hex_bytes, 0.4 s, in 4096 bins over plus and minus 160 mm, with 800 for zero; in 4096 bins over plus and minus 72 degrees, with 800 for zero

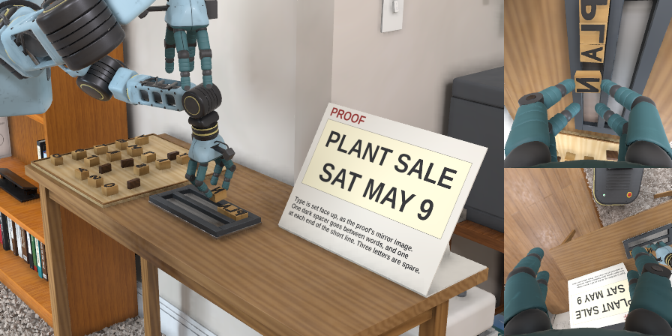R -111 311 1335, 0 100 0, -30 0 95, 112, tips 19 -66 131, 19 66 131, -19 66 131, -19 -66 131. L -95 670 1722, 7 98 16, -76 16 -63, 31, tips 18 23 131, 19 -24 131, -19 -19 130, -19 18 130. Base. Camera 736, 0 34 94, 100 0 0

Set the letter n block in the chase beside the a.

8008008008008008000008008008008008008008008008008008008008047FE80A800800800DB58008008008008008008008008008007F1801800800800
